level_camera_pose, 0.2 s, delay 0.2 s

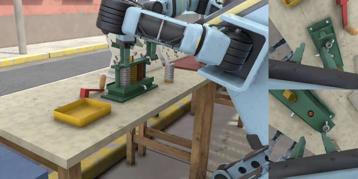R 81 233 1273, -1 100 0, -33 0 95, 46. L -36 234 1106, 0 100 0, -32 0 95, 46. Base. Camera 1201, 0 30 95, 100 -1 0
R520558568499600500467500595046 L491559527500600500468500595046 B500500500

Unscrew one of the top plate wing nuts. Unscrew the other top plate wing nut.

R513558573500600500483500599046 L483559531501600500484500599046
